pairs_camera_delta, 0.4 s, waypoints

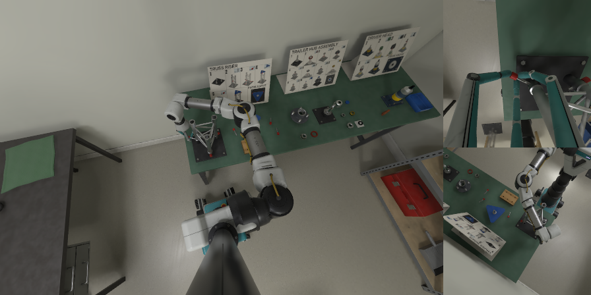R -208 -68 1115, 11 39 91, 96 20 -20, 14, tips 0 -21 200, 8 4 200, -9 3 199. Base. Camera 1867, 0 -36 -93

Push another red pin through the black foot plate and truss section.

position x=+13 y=+3 z=-1 rotation rx=-0.3 ry=+1.7 rz=-0.7 grip=-13 thumb thumb_x=+0 thumb_y=+3 thumb_z=+0 index index_x=-8 index_y=-3 index_z=-3 middle middle_x=+8 middle_y=-3 middle_z=-3 | base forward=+0 left=+0 turn_left=+0.0
